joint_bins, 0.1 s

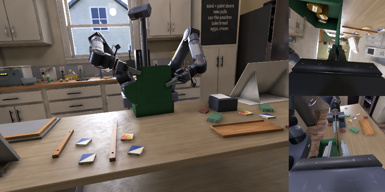R joints 26 27 17 85 37 82 -107, 487 -160 1081, -2 91 -41, 100 0 -5, 25. L joints -5 36 -5 97 57 64 58, 481 9 998, -3 -91 -41, 100 -1 -5, 7. Torso joints 479. Base. Camera 1319 -301 1142, -96 19 -22, 21 98 -6

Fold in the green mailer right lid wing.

133 131 126 121 126 136 126 58 128 128 128 128 128 128 128 0 128 128 128 128
